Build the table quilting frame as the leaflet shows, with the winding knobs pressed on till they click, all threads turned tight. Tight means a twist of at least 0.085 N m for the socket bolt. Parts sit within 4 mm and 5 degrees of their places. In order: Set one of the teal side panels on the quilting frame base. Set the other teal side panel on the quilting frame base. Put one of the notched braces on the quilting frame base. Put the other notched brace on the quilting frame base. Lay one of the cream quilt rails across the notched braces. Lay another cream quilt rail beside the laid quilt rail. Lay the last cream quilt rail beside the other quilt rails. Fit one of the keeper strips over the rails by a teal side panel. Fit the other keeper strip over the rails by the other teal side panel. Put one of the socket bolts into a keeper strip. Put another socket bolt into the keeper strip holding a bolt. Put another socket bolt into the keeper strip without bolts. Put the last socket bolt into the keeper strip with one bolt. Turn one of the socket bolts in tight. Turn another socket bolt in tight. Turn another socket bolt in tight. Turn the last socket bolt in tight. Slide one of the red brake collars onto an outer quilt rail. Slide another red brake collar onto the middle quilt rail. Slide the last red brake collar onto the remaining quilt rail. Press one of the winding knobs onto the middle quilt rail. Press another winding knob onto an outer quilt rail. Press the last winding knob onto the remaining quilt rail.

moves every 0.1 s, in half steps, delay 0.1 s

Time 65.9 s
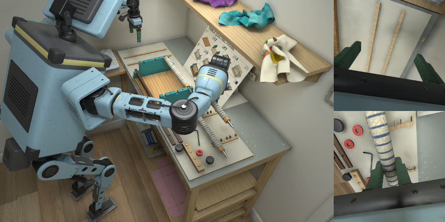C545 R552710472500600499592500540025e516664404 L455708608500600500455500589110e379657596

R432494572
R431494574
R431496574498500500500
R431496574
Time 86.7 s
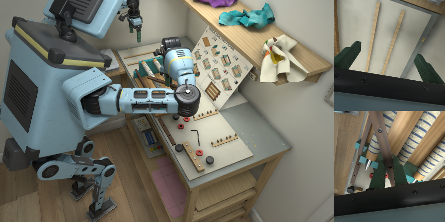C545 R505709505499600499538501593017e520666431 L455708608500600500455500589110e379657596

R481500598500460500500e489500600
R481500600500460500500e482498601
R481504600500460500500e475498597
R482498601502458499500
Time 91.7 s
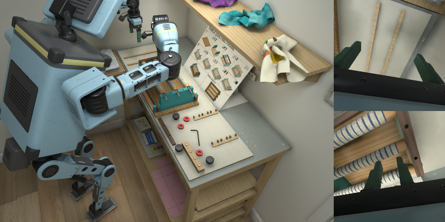C545 R494709546499600500485500599030e507664471 L455708608500600500455500589110e378656596

R513502394500540502500
R513502392500540502500
R513500392498542501500
R513502394498542500500
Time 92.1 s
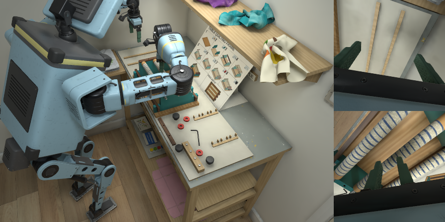C545 R497709523499600500516500599030e517666450 L455708608500600500455500589110e378656596

R513502394500540500500
R513502394500540502500
R513502394498540501500
R513502394498540501500e497492390
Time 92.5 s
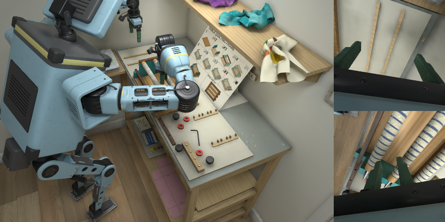C545 R500709500499600500545500589030e520667427 L455708608500600500455500589110e378656596

R513502394498540501500e489494389
R513502394500540500500e480498384
R512510396500540500500
R513526402498538501500
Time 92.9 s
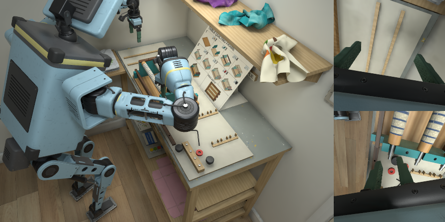C545 R503710477500600501570500571030e516667401 L455708608500600500455500589110e378657596

R511544410498534501500
R509562418500530500500
R509572426500528500500
R508574432498526500500
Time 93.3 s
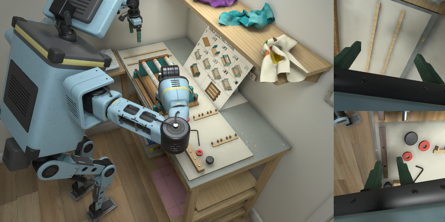C545 R505723459499600500585500553030e506669381 L455708608500600500455500589110e378656596

R508568438498524500500
R505552452500518500500
R503534468500512500500
R502516484
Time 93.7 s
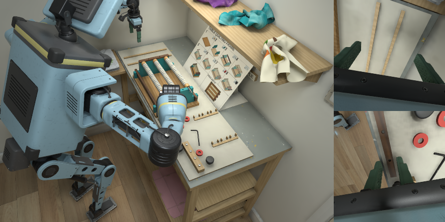C545 R506735448500600500592501540030e499668372 L454708608500600500455500589110e378656596

hold
hold
R502520500
R502538500
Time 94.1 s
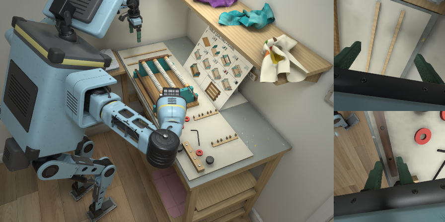C545 R507737447500600500592500539030e499668372 L454708608500600500455500589110e378656596

R500542500
R500536500
R500522500
hold
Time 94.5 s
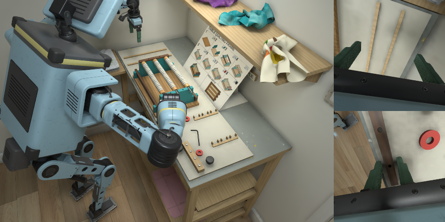C545 R507744447500600499592501540030e500670373 L455708608500600500455500589110e378656596

hold
hold
R500500500500500500470
hold
hold
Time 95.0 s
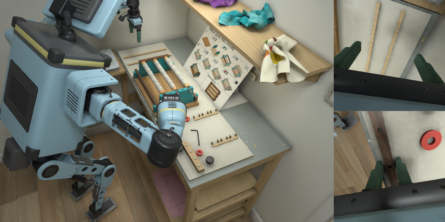C545 R507745447500600499592500539018e500670373 L455708608500600500455500589110e379656596

hold
R500484500
R500460500
R503436505500496500500
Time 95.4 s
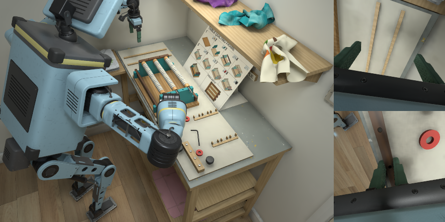C545 R507740447500600500592500539017e499669372 L455708608500600500455500589110e379656596

R505418514500490500500
R512412529500472500500
R523422553500446500500
R529430570500430500500e552502568
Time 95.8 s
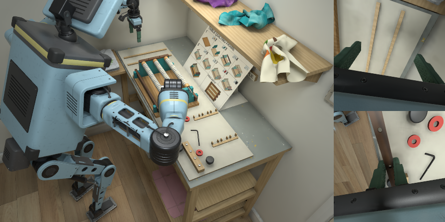C545 R509722454500600500581500559017e503668377 L454708608500600500455500589110e379656596

R530432575500426500500e552494578
R528446572500428500500e544492574
R527468568500432500500
R527486568500434500500
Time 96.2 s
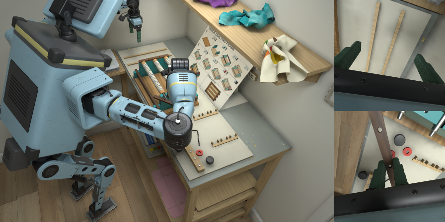C545 R515711469499600500538501592017e512667393 L454708608500600500455500589110e379656596

R529498570500428498500
R530504575500426498500
R530504573500426500500
R526502564500436500500e514498563
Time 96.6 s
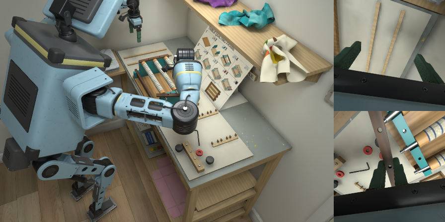C545 R522711485499600499484501599017e518669410 L455708608500600500455500589110e379656596

R518502547500452500500
R512502529502470499500
R505502512
R501500502500498500500
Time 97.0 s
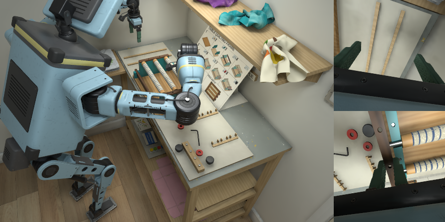C545 R525711493499600500460500592017e519668417 L455708608500600500455500589110e379656596

hold
hold
R500500502
R497502505
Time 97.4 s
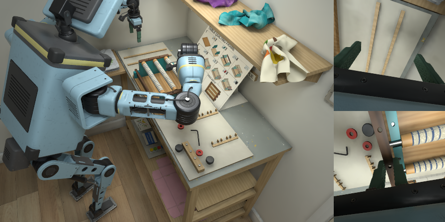C545 R525711493499600499460500592017e519668417 L455708608500600500455500589110e378656596

R496502509
R496504509
R496504509
R494504509
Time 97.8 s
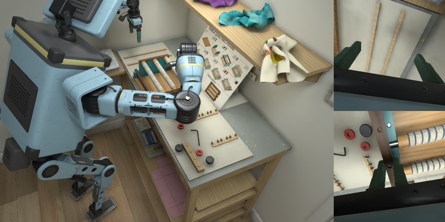C545 R524712495499600499460500592017e519669419 L455708608500600500455500589110e378656596

R494502509
R496502509
R496504509
R496506509
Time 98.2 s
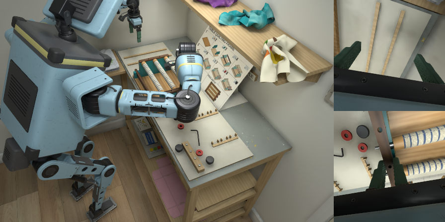C545 R523713497499600499460500592017e519669421 L455708608500600500455500589110e378656596

R497506505
R500508502
R500510500
R500510500
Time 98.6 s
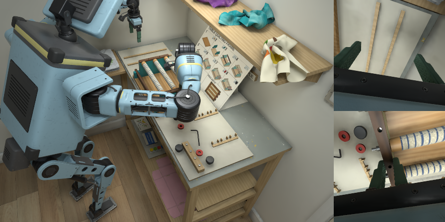C545 R522715498499600499460500592017e519670422 L455708608500600500455500589110e378656596

R500508500
hold
R500500500
hold
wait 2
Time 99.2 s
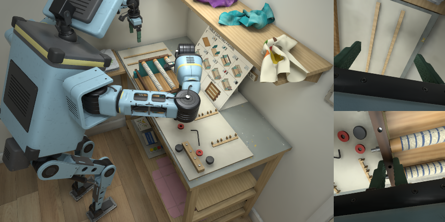C545 R522715498499600499460500592017e520670422 L454708608500600500455500589110e379656596

hold
hold
R500500500500500500513
hold
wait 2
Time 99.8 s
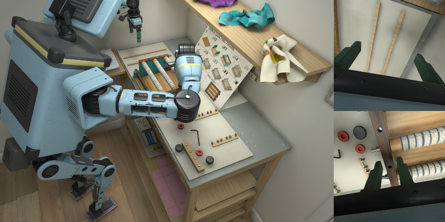C545 R522715498499600499460500592030e519670422 L455708608500600500455500589110e378656596

R500498498
R501484496
R501468488
R500470463500496500500
R503486437500494500500
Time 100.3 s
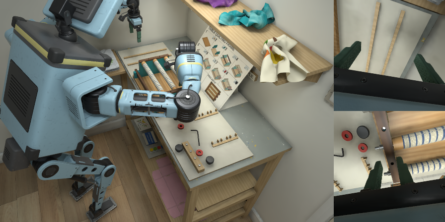C545 R522710494499600499459500591030e519668418 L454708608500600500455500589110e378656596

R506500413500492500500
R507510401500490500500
R507524399500490500500
R507536401498492500500
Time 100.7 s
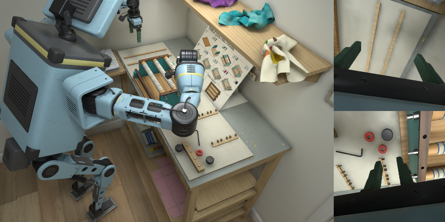C545 R524712473499600500453500588030e514669398 L455708608500600500455500589110e378656596

R506544403498492500500
R506546405500490500500
R504546404500490500500
R504544402500492500500
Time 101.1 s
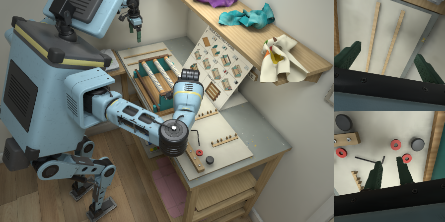C545 R525722452500600499447500585030e504668378 L455708608500600500455500589110e378656596

R505544407500492500500
R507542411500492500500
R505534427498494500500
R504524448498496500500
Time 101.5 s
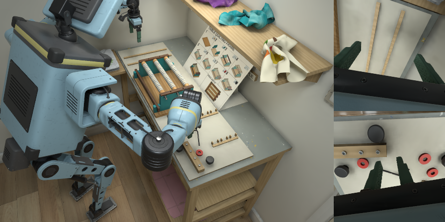C545 R526731433500600499442501582030e492665365 L454708608500600500455500589110e378656596

R502512474
R500504492
R500502500
hold
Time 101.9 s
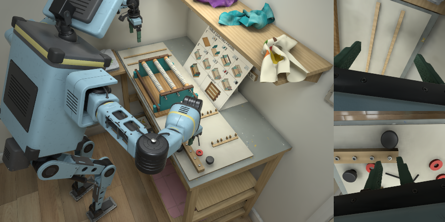C545 R527733429500600499442501581030e490664364 L454708608500600500455500589110e378656596

R500500500500500500490
hold
hold
hold
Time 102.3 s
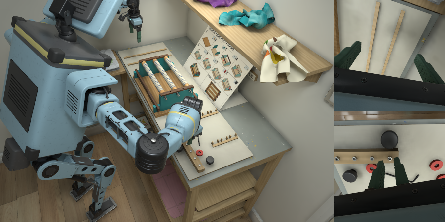C545 R527733429500600499442501581020e490664364 L455708608500600500455500589110e378656596

hold
R500512500501500502500
R500526502
R502530500
R502526500
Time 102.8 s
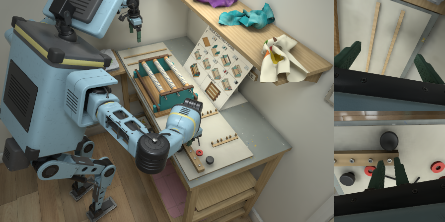C545 R527737430499600499442500581020e491664364 L455708608500600500455500589110e378656596

R498516500
hold
hold
hold
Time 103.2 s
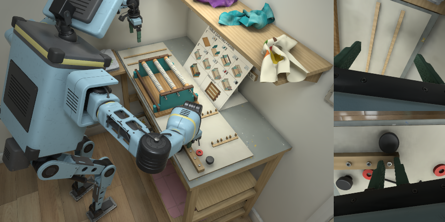C545 R527739430499600499442500581020e491664365 L454708608500600500455500589110e378656596

R500500500500498500480
hold
hold
hold
R502488500e499506496
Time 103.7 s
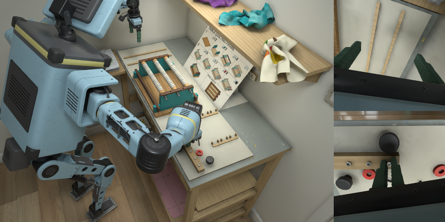C545 R527739430499600499441500581009e491664365 L455708608500600500455500589110e378656596

R501466502
R496450516
R489448538500496500500
R485452564500492500500
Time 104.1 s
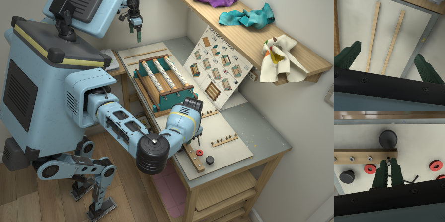C545 R526731432499600500441500580009e492665365 L454708608500600500455500589110e378656596

R481456580500490500500
R479456590500490502500
R478456592500488500500
R479456590500488500500
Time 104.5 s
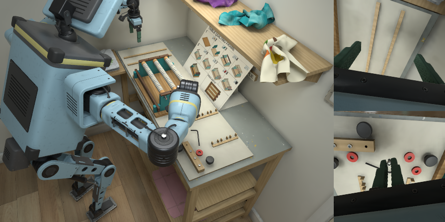C545 R522721450499600499435500576009e503668378 L455708608500600500455500589110e378656596

R477456589500488500500
R478456592500490500500
R478456592502490500500e542490592
R478462592502488500500
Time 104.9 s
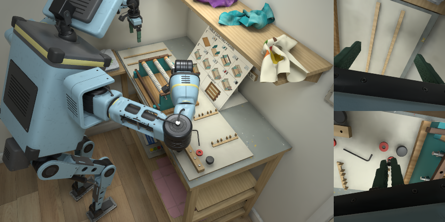C545 R517711470499600499428500570009e514668397 L455708608500600500455500589110e378656596

R476470593500488500500
R475482597500488500500
R476490601500486500500
R476498601500486500500
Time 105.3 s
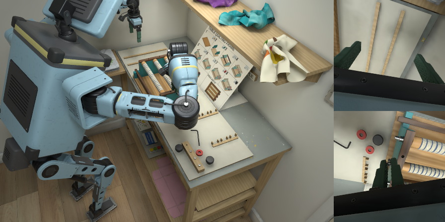C545 R512706491499600499422500563009e519667420 L455708608500600500455500589110e379656596

R475500599502488500500
R475500599502488499500e496492598
R477500599500488498500e489490598
R476500601500488500500e482492601
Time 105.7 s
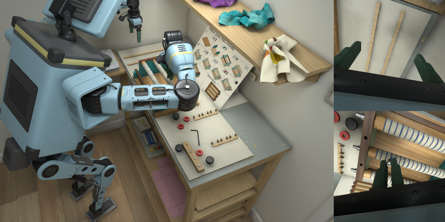C545 R506705513499600499416500555009e518666442 L455708608500600500455500589110e379656596

R474502601502488500500
R475500599502486499500
R477498599502486499500
R476500601502488500500
